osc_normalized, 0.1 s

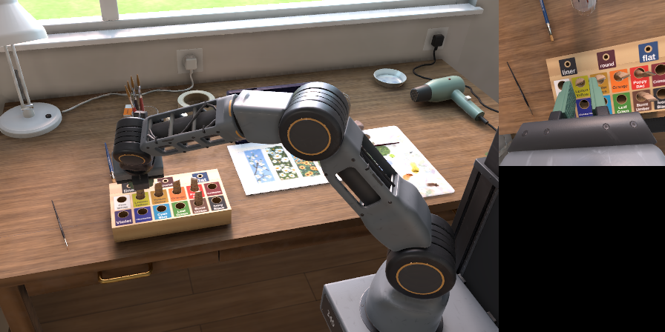R 508 -378 108, -3 -52 -86, -100 2 2, 25. Base. Camera 525 496 794, -23 -76 -61, -96 27 3

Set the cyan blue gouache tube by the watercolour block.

[-0.087, -0.058, 0.107, 0.036, 0.029, -0.005, 0.53, 0.000, 0.000, 0.000]
